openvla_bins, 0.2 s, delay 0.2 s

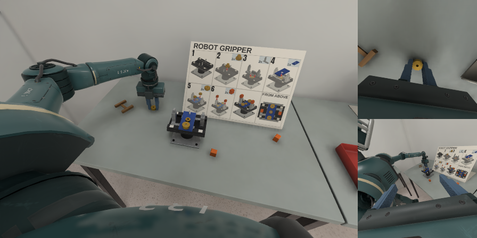R 390 111 63, -72 -33 60, 68 -48 55, 110. L -117 -57 722, -1 71 71, 100 6 -5, 24. Base. Head 33 45. Camera 486, 0 -71 -70

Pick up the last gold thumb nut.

128 128 128 128 128 128 255 145 124 99 129 115 115 40 128 128 128 128 128
